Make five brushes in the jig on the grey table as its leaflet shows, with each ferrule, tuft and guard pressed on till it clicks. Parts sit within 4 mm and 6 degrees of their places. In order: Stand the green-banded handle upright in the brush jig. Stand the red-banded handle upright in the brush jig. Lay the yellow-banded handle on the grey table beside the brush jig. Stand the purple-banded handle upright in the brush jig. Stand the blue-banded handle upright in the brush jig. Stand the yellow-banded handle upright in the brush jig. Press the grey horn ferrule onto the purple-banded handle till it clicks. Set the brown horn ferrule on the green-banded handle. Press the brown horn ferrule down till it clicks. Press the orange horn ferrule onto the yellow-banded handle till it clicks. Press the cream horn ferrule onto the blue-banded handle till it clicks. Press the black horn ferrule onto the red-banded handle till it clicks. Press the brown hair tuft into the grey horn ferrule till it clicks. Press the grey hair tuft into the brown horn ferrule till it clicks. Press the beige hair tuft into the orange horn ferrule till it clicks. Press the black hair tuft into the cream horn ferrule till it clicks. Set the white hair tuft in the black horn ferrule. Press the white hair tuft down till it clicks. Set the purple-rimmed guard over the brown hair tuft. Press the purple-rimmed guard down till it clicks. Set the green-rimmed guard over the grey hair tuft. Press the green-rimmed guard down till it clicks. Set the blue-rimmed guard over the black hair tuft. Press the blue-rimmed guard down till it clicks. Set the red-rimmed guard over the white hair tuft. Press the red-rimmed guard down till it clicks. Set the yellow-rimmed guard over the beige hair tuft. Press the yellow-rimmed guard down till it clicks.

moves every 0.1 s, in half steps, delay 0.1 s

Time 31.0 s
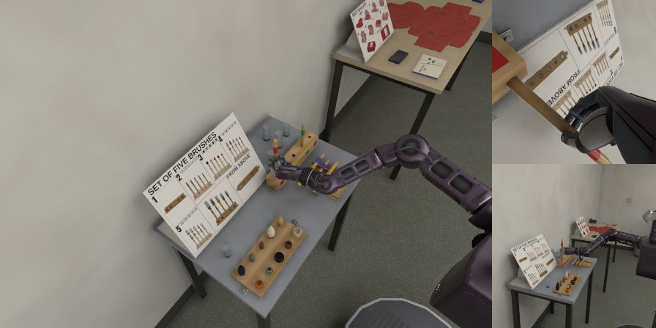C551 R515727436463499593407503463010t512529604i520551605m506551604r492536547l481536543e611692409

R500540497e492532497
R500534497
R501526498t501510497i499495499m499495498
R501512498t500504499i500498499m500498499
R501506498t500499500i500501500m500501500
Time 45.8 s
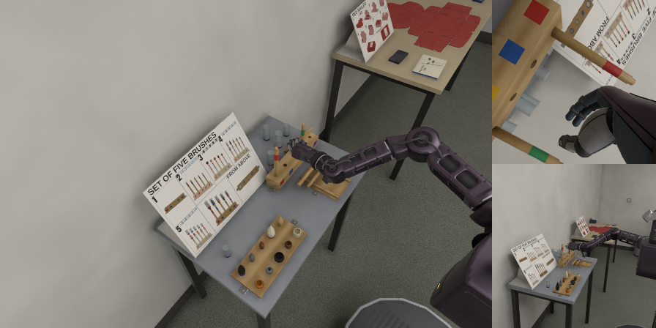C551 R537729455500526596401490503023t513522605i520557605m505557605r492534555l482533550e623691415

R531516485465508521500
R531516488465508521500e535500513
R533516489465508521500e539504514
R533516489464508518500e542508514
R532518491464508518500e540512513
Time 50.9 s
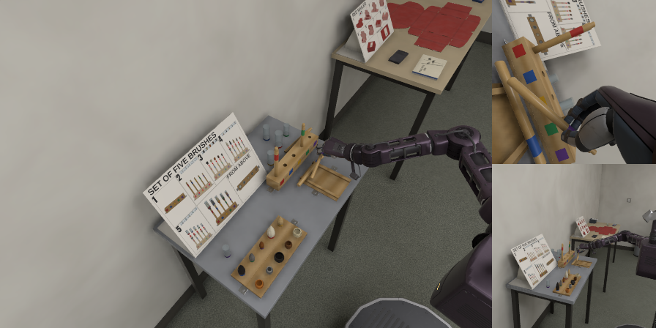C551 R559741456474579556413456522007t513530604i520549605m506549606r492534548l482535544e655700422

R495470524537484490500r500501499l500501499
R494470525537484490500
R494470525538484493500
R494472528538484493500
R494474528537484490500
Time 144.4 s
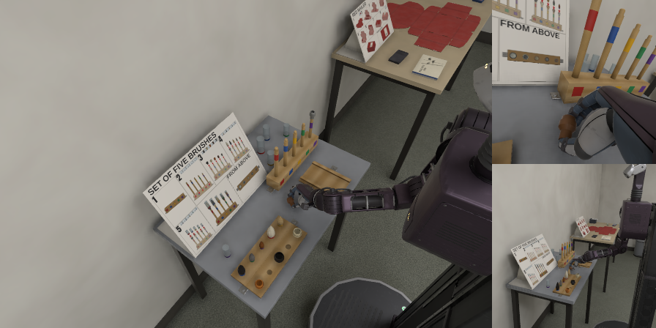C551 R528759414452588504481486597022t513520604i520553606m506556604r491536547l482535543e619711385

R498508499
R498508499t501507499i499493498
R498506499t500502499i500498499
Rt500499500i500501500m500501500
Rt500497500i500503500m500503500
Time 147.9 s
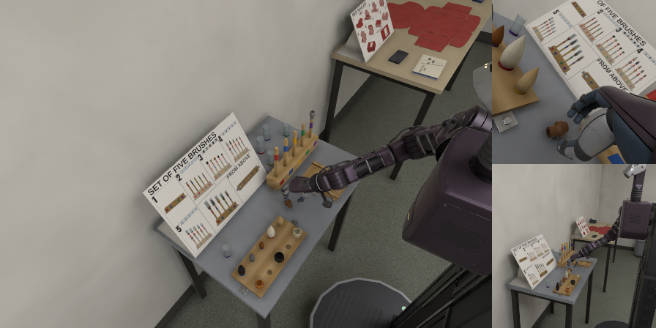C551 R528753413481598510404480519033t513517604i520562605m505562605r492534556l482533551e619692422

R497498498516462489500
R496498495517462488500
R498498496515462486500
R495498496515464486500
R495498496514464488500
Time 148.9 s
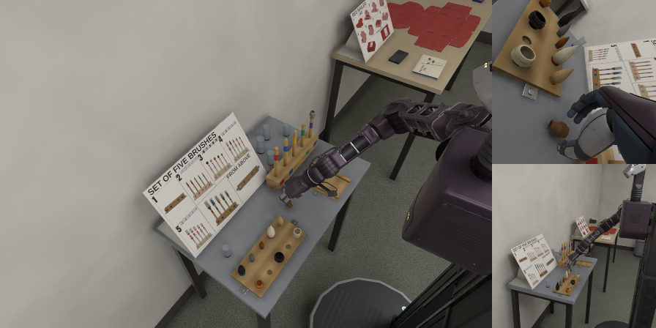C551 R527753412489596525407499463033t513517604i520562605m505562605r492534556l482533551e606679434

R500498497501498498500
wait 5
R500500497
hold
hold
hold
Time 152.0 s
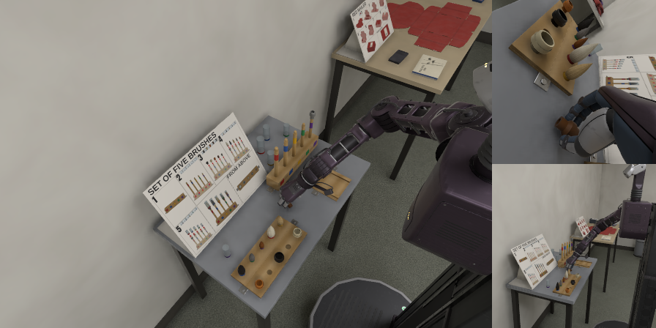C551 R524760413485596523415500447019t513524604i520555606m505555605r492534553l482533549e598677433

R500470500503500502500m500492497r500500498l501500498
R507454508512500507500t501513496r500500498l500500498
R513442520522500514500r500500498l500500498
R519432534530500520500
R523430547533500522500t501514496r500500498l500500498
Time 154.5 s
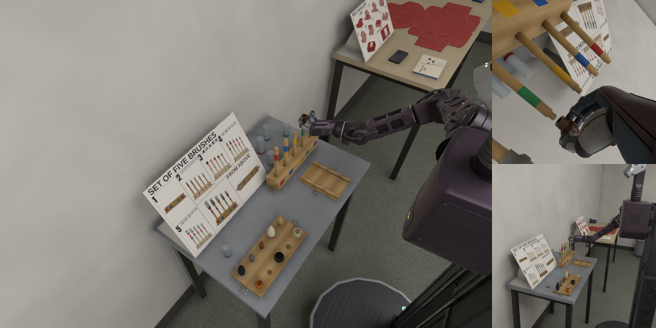C551 R542714472447500585415500447018t513524604i520554605m504554605r491536547l482535543e638672434

R498502499504500501500
R500506497509500502500
R500506497512500504500t500513496
R500506497510500503500
R500504497508500503500
hold
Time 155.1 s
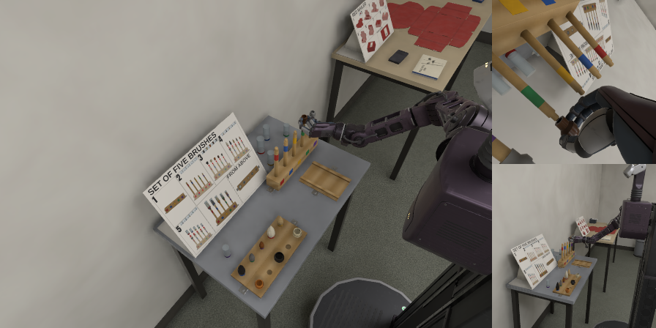C551 R542715472447493584415502447018t513524604i520554605m504554605r491536547l482535543e636675433

hold
R498498499
hold
hold
hold
R498498499
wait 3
R501500498
R501504498497500500500t499513496
R501508498
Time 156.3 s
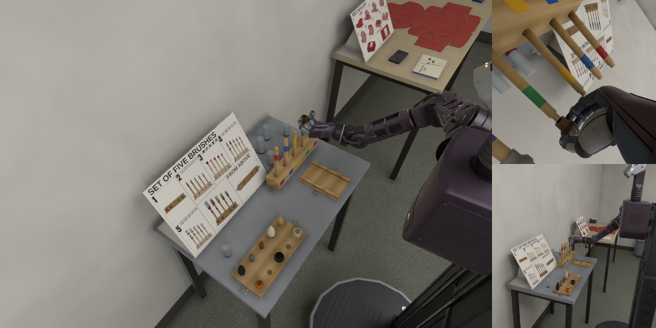C551 R542716472447492584415502447018t513524604i520554605m504554605r491536547l482535543e636675433

R500508497
R500506497
hold
hold
hold
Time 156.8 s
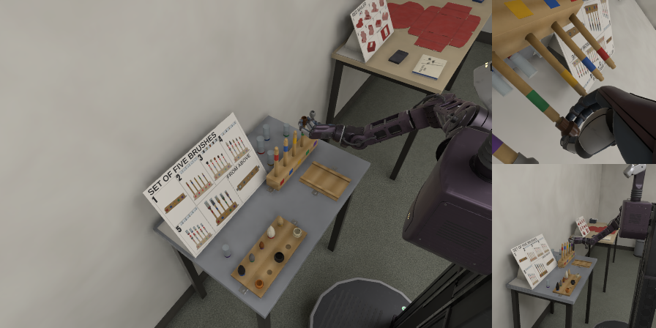C551 R543717472447493585415501447018t511524604i520554605m504555605r491536547l482535543e636676433

R498502499500500507500
R500506500499500512500
R500506500498500509500
hold
hold
R500498497
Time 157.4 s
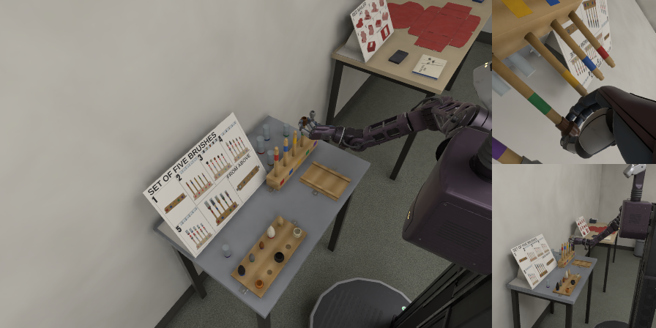C551 R543718473448491585415496447018t511524604i520554605m504555605r491536547l482535543e634678432

Rt502513497
Rt501507499i500497500m500496499
R500500497t499500500i500499500m500499500
Rt499498500i500502500m500502500
Rt499496500i500504500m500504500
Rt500495500i500507500m500506500r500500501l500500501
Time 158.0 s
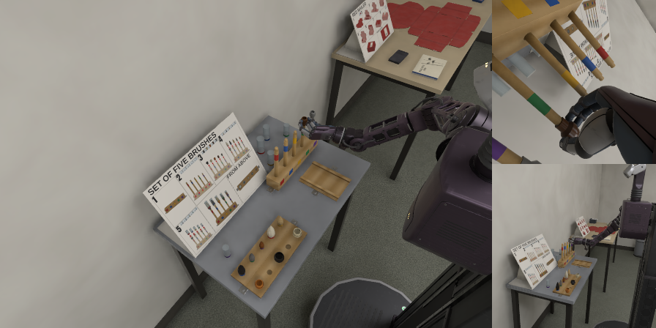C551 R543718473448491585415496447023t511521604i520556605m504556605r491536547l482535543e634678432

Rt501496500i500507500m501506500r501497503l501498503
Ri500504500r500498505l500499503
Rr500499503l501498504
R504500491t501501500i500498500m500498500r500500502l500499504
R512500477r500500502
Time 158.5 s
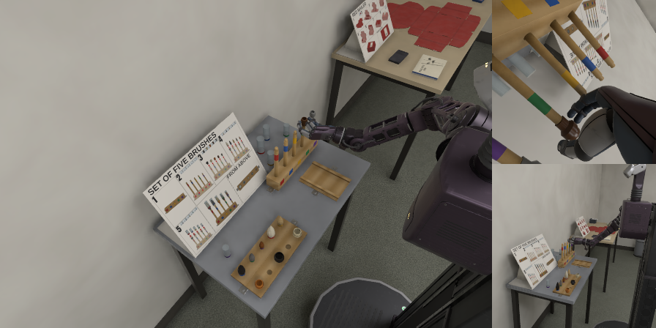C551 R543718473448491585415496447033t512517604i520562605m505562605r491534551l482533547e634678432

R517500470496502499500l500500502
R515496474484504498500r500500502
R508490483474508495500r500500502l501500501
R501486488466510492500
R498484493462512491500r500500502
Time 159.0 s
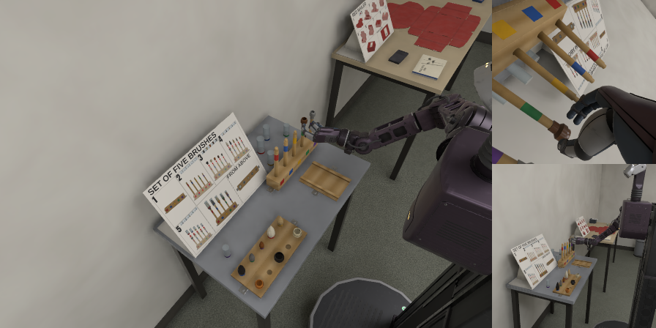C551 R546718467452506587413491452029t512518604i520560605m505560605r492534554l482533550e640674432

R494482495459512492500
R494480498460512493500
R494480501462512491500
R494482501460512490500
R493482502460510490500
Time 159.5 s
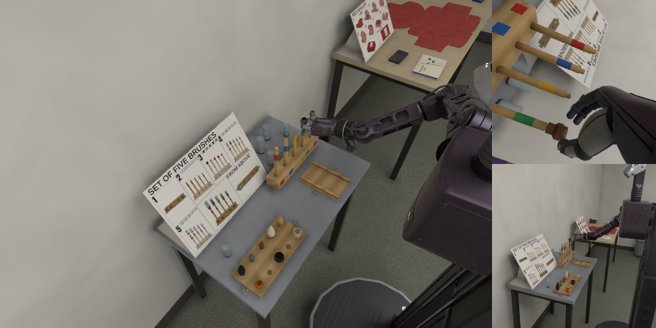C551 R545714467462539584407483466029t512518604i520560605m505560605r492534556l482533550e642667436

R495482504459512492500
R494482505459512492500
R494484505460512493500
R494484508460512493500
R494484508460512490500
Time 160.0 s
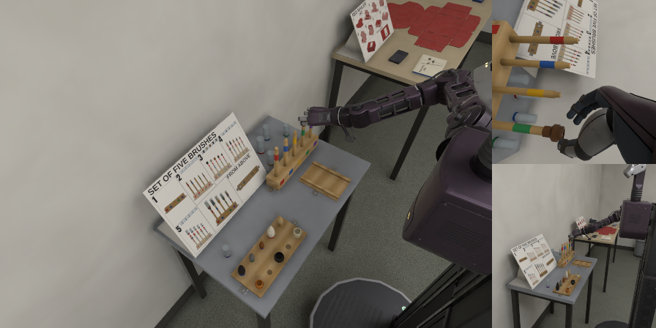C551 R544711468473568568404481482029t512518604i520560605m505560605r492534556l482533550e639658440

R494484508459512492500
R494486511459512492500
R494488511460512490500
R494488511460512490500
R494490511459512492500
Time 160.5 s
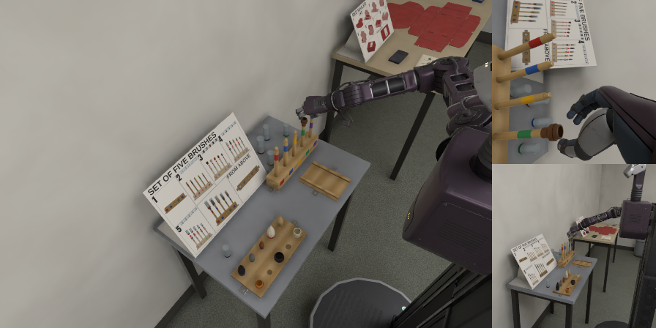C551 R543708471486589543401485498029t512518604i520560605m505560605r492534556l482533550e635651444

R494490511459512492500
R494494511460512493500
R496498509465510494500
R495502506469510495500
R498502503476508495500
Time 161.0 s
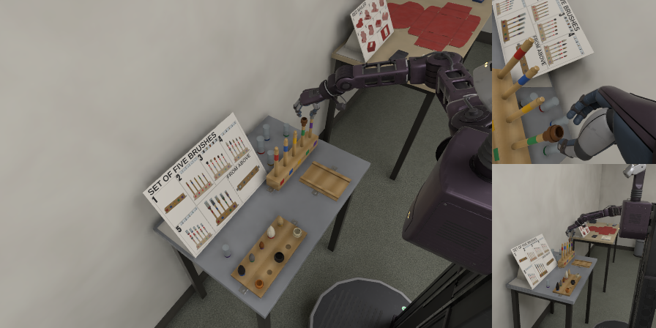C551 R542708473494599514401492511029t512518604i520560605m505560605r492534556l482533550e629649445

R497502500484504495500
R498502499491502498500
R500500497
hold
hold
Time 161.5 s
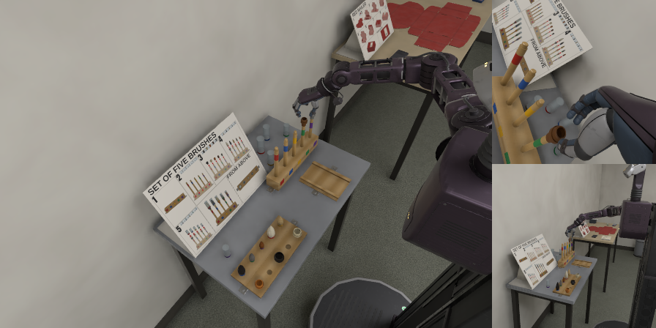C551 R542708473496600506401495514029t512518604i520560605m505560605r492534556l482533550e627650446

hold
hold
R501500496
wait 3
R498514499
R494528501
R494532501498500499500
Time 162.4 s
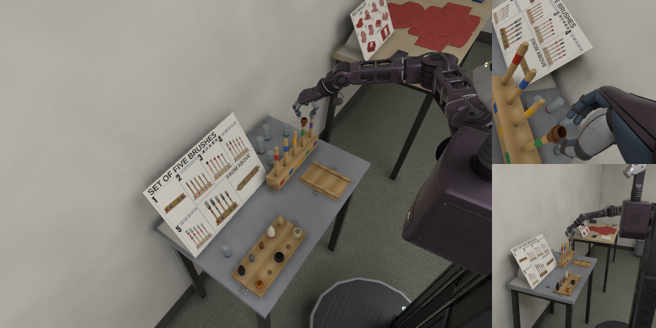C551 R542709473495600506401495514029t512518604i520560605m505560605r492534556l482533550e627650446

R496524499
R500512497
hold
hold
Rt500505500i500496500m500495500
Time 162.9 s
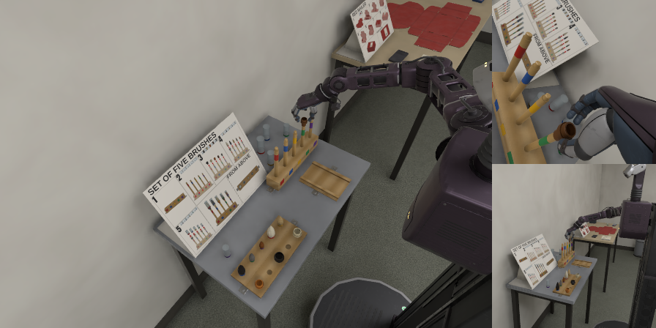C551 R541715473496600505401495514029t512518604i520560605m505560605r492534556l482533550e625653445

hold
Rt500505500i500496500m500495500
Rt500504500i500496500m500495500
Rt500504500i500496500m500495500
Rt500499500i500496500m501500500
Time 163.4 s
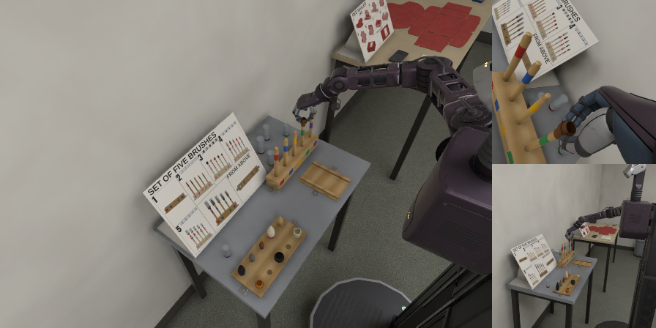C551 R541714473496600505401495514019t513523605i520555605m505554605r492534556l482533550e625653445

Ri500495500m500501500
Rt500506499i500499500m500497499
Rt501511497i499498499m500495498r500500498l500500499
Rl500500498
Rt501510498i499497499m500495499r500500497
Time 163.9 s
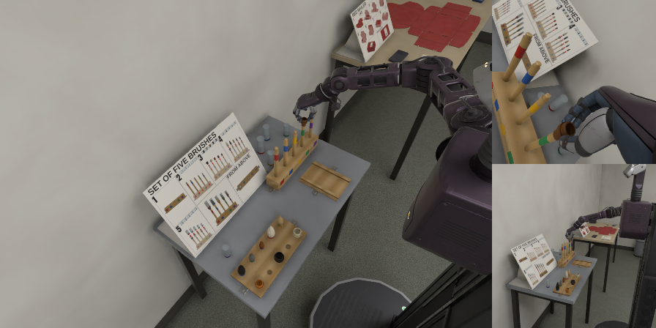C551 R541714473496600505401495514017t512524605i520553606m505553605r492534555l482533550e625653445

Ri499495499m499493498l501500498
Rt501510497m499492497r500500498l501500498
Rt501512497i499494498r500500498
R501506498502500501500t502514496i499494498m500491497r500500498l500500498
R502514497503500502500t502515496i499493498r500500498
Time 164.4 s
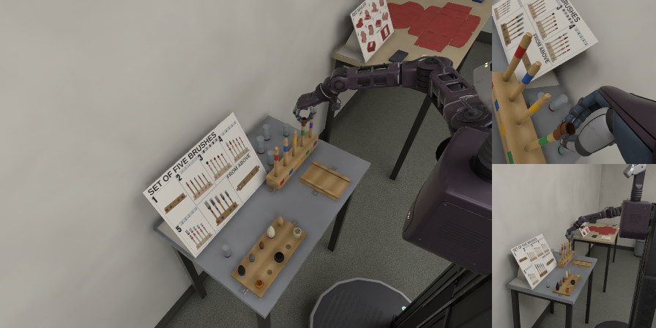C551 R541714473496600505401495514015t512525604i519552605m505553606r492533552l483533547e625653445

R502522497503500502500t502516495m500490496r500501498
R502530497t502517495i499493498l500501499
R501534498
Rt501510498i500496499m500494498r500501499
R501526498t501508498i500497499m500495498r500501501l500500501
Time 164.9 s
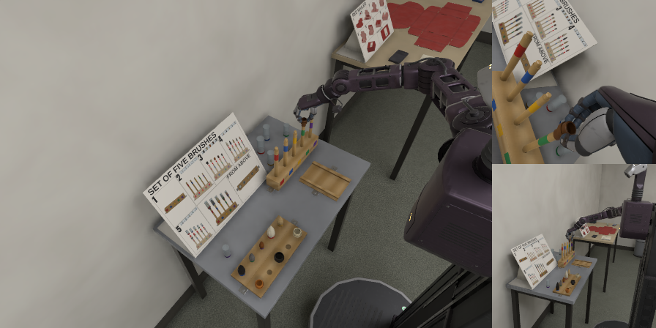C551 R542715473493599508401492514015t512525604i520552605m505553605r492534549l482534545e625653445

R501512498
R501498498r500500502l500500502
R500486497
R498484496
hold
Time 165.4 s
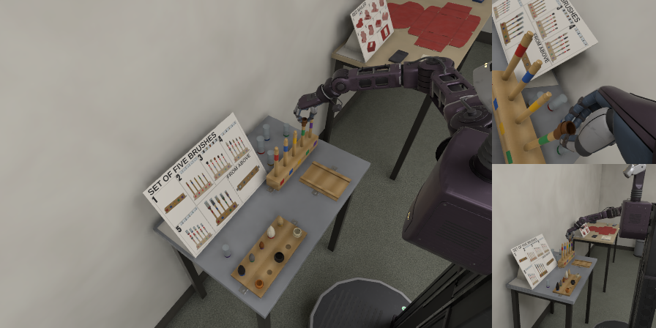C551 R542715473495600507401494514016t513525604i520553605m505553606r492535551l482534546e626653445

R500492497
hold
hold
hold
Rt501508498m500493497r500500501
hold
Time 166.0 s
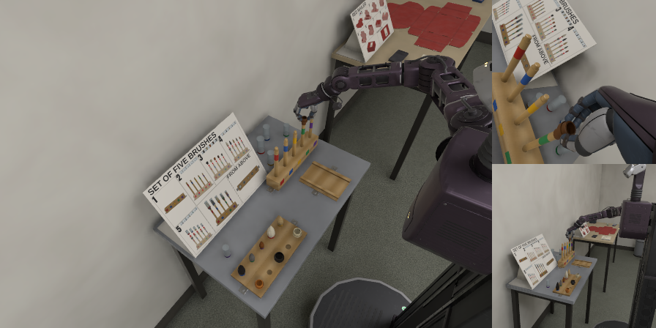C551 R542713473495600507401494514016t512525604i520553605m505553606r492535551l482534547e626652445

hold
hold
hold
hold
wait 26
Rt502507499m499492497
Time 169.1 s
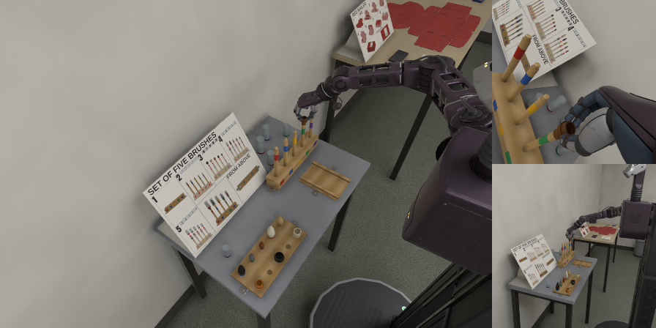C551 R542713473495600507401494514016t512525604i520553605m505553606r492535552l482534547e626652445

hold
hold
hold
hold
Rt500508498m500494497
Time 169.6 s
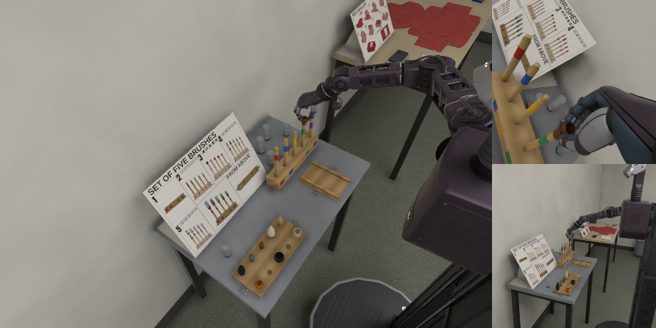C551 R542713473495600507401494514016t514524605i520553605m505552606r492535552l482534547e626652445

hold
hold
R500500497
R500504497
R500508497t500506499i500498500m500495498
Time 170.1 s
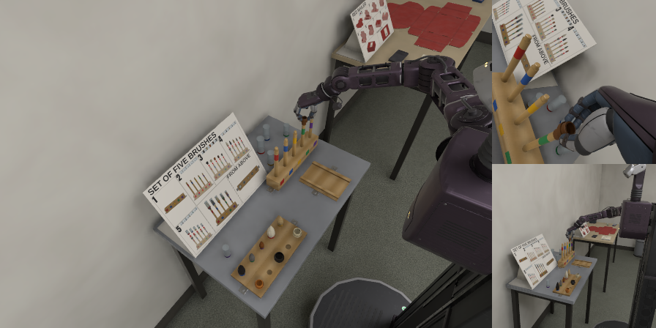C551 R542713473495600507401494514015t513525605i520553605m505552606r492535552l482534547e626652445

R500508497t500502500i500499500m500498499
Rt500499500i500501500m500501500
Rt500497500i500503500m500503500
R500498497t500500499i500500499m500501500
R501486496t500498500i500502500m500502500
R500476490t500493500i500507500m500508500r500500501l500500501
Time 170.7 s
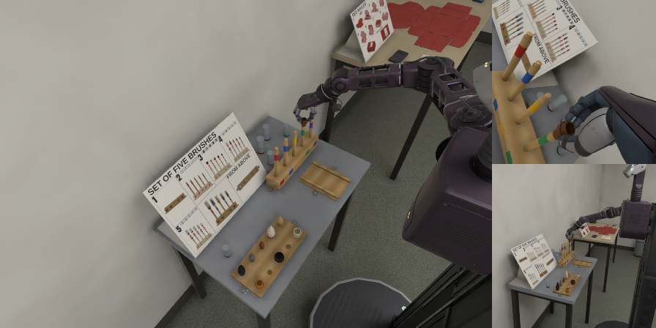C551 R542714473495600507401494514019t513523605i520554605m505554606r492535552l482534547e626652445

R496476472t500493500r500500502
R491486448500498500500t500495500m500506499l500500501e509488502
R484500424500496500500l500500501e504494501
R479508405500494500500r500500501l500500501
R474516391500494500500m501500500l500500501
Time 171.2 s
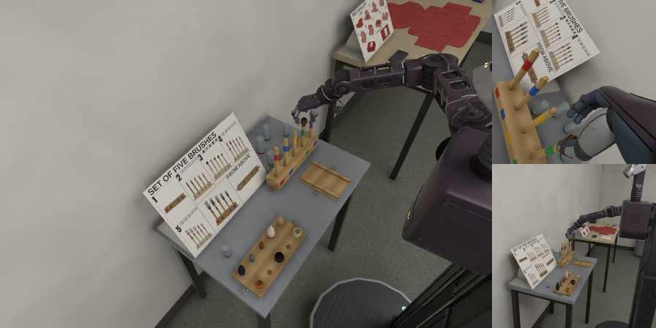C551 R540711465494600507401494512033t513516605i520561605m505562605r492535554l482534548e628650445

R472520387500494500500r500499501l501499502
R470522386500494500500
R469522387500494500500
R466524385498494499500
R465526387498494499500
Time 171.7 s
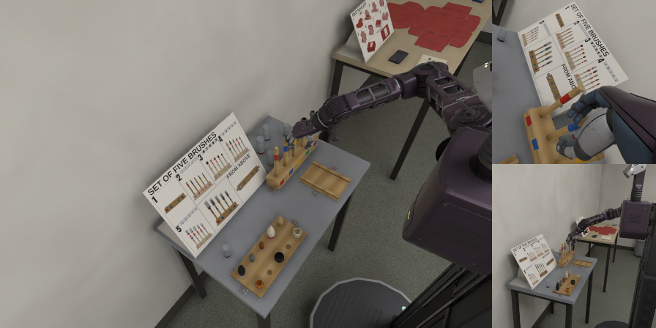C551 R532717435494600507400494507033t513516605i520562605m506562605r492534555l482533550e621660444

R466526388500494500500e445548484
R465526389500494500500
R465528389500494500500
R464528391500494500500
R462530390500492500500
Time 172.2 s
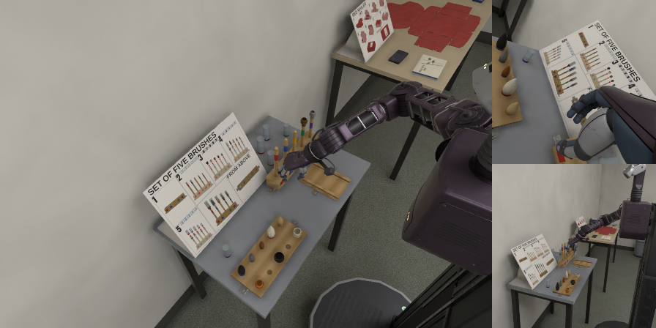C551 R524724407494600506400494502033t513516605i520562605m506562605r492534555l483533550e605674437

R461530391500492500500
R461532391500494500500e432548444
R461530391500494500500e431542439
R460532393500494500500e434540434
R458534392500494500500e438540426
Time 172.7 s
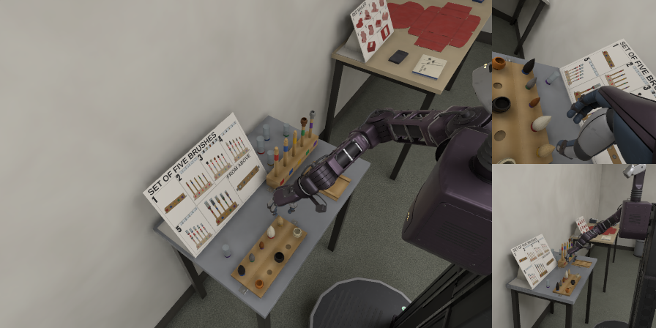C551 R514731380494600506400495496033t513516605i520562605m506562605r492534555l483533550e588686422

R457534393500494500500e438534422
R459534395500494500500e442528417
R457536396500494500500e447524414
R456538398500494500500e449520410
R457540406500494500500e455514412
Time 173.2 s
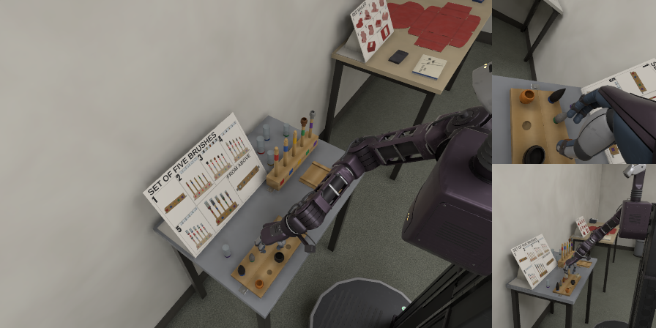C551 R503740354495600505401495491033t513516605i520562605m506562605r492534555l483533550e574693401

R464538421e466508422
R472534444499496502500
R483528465
R494518485
hold
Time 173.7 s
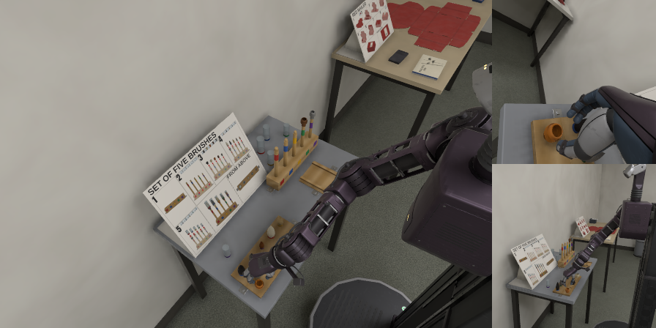C551 R496749339495600505401495488033t513516605i520562605m506562605r492534555l483533550e568694387

hold
hold
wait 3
R499500502
hold
hold
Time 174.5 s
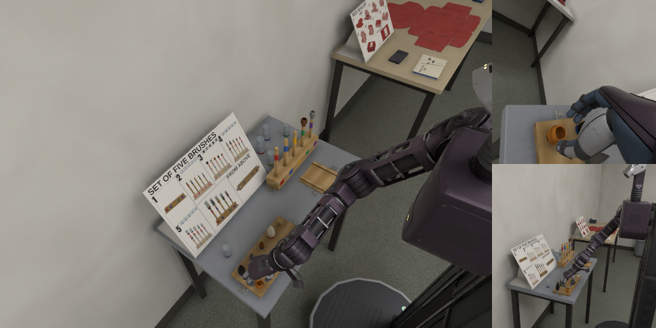C551 R496750339494600505401495488033t513516605i520562605m506562605r492534555l483533550e568694387

hold
R500514497
R499528494
R501530496
R500522497
R500514500
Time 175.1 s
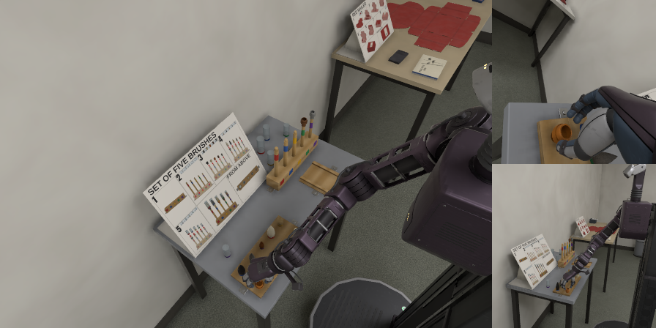C551 R495754338494600505401495488033t513516605i520562605m506562605r492534555l483533550e568695385

hold
hold
Rt500506500i500495500m500495500
hold
R500500500t500506500i500495500m500495500
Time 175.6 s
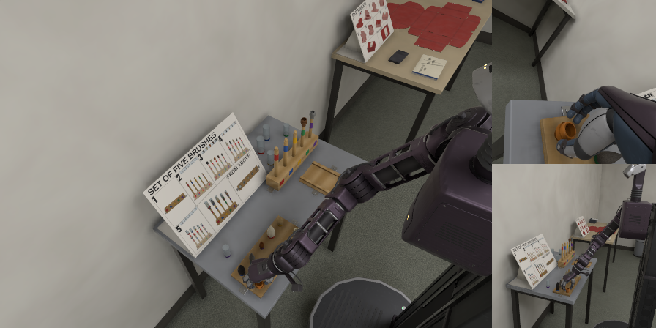C551 R495755338494600505401495488029t513519605i520560605m506560605r492534555l483533550e569695384

Rt500505500i500494500m500495500
Rt500505500i500495500m500495500
Rt500502500i500494500m500495500
Rt500502499i499499499m500499499
Rt500510497i499496499m499496498l500500499
